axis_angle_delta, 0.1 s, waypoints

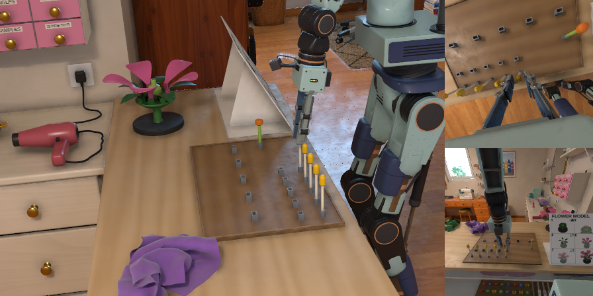R 362 325 896, 16 1 -99, 1 -100 0, 28. Base. Camera 650 1708 1527, -6 -90 -42, -99 10 -7

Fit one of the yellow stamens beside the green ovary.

position: 0.0 0.1 -0.4; rotation: 0.86 -0.34 0.38 0.2
base: 0.0 0.0 0.0
